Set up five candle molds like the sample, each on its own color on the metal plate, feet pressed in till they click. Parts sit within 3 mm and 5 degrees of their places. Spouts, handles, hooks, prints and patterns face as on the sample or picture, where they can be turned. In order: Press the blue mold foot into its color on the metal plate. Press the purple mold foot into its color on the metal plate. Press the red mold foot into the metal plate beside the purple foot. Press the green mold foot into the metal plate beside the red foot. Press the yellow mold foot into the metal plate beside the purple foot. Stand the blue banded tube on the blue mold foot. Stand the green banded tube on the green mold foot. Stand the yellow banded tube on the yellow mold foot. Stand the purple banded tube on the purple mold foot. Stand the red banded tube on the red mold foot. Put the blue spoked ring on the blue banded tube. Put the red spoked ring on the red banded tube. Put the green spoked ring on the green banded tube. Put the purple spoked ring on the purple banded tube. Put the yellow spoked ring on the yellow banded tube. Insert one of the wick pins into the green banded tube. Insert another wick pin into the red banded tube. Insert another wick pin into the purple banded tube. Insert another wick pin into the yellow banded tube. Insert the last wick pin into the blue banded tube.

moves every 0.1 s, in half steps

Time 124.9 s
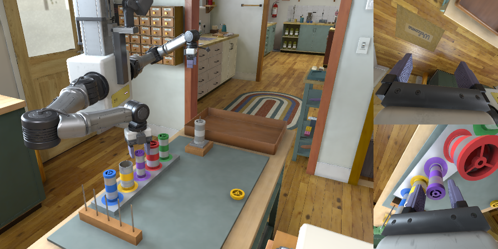C523 R455638498500600500589500545051e395586443 L507595706500600500480500402094e443585743

R508464497
R540458488500502500500
R577462478500504500506
R602478473500504500500
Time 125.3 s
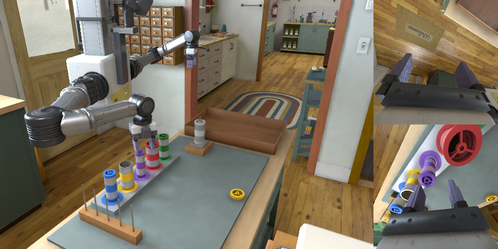C523 R463630496500600500590500544051e401584444 L507595706500600500480500402094e443585743

R608498470500506500513e581484511
R608512470500506500500
R610518468500506500505
R610522470500506500500
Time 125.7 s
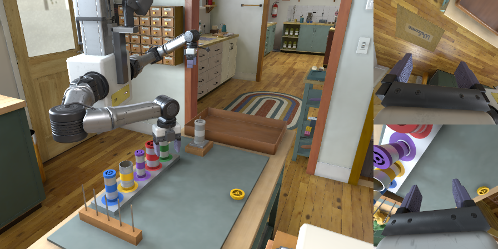C523 R486631490500600501591500541069e417582446 L507595706500600500480500402094e443585743

R608526470
R608530470498504498500e581502529
R606532470498506498500
R606532470498506498500
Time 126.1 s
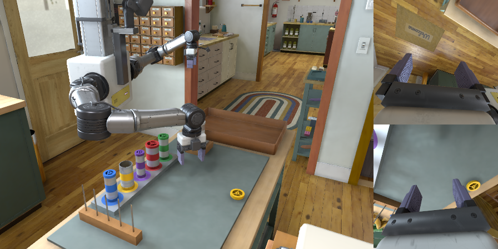C523 R509637484500600501593500537069e434583452 L507595706500600500480500402094e443585743

R606536470498506500500
R606540470500506500500
R604542471500504498500
R602548471498504498500
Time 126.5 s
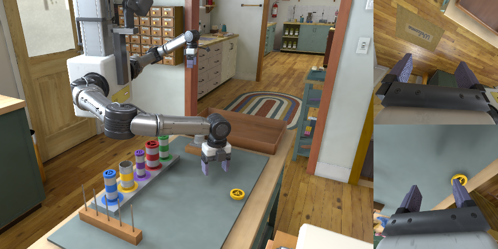C523 R531645478499600501594500533069e452587463 L507595706500600500480500402094e443585743

R598552473498504498500
R581552477498504498500
R560548483498504500500
R534540488498502500500
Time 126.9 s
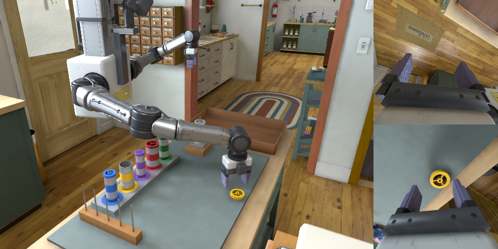C523 R547653473500600501595500531069e468595479 L507595706500600500480500402094e443585743

R513528495
R500518496
R500508498
hold
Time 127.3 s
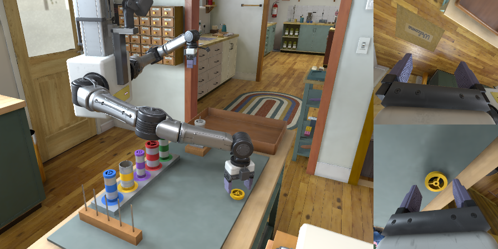C523 R550659472500600500595500530069e470598483 L507595706500600500480500402094e443585743

hold
hold
hold
hold
R500512498
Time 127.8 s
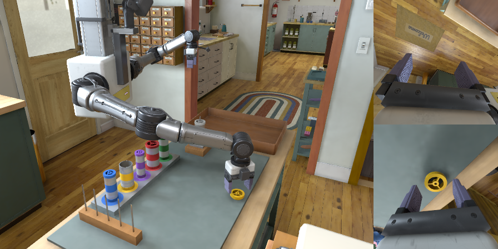C523 R550659472500600500595500530069e470598483 L507595706500600500480500402094e443585743

R498524498
R498532500
R500532502500500500478
R502524500
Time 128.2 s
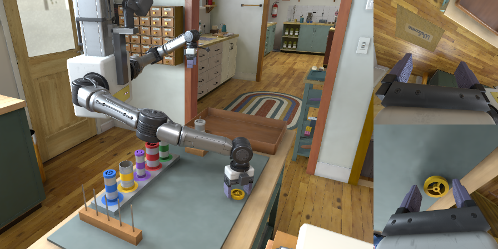C523 R550664472500600500595500530069e471601484 L507595706500600500480500402094e443585743

R500514500
hold
hold
hold
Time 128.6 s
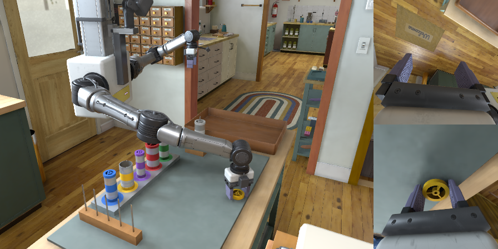C523 R550666472500600500595500530052e471602485 L507595706500600500480500402094e443585743

hold
hold
hold
R500482500
R496464500
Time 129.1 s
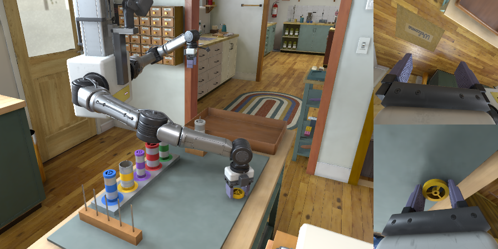C523 R550664473500600500595500531052e471601484 L507595706500600500480500402094e443585743

R472452501500494500500
R443450502500486500500
R421452503500482500500e419454411
R409452508502478500500
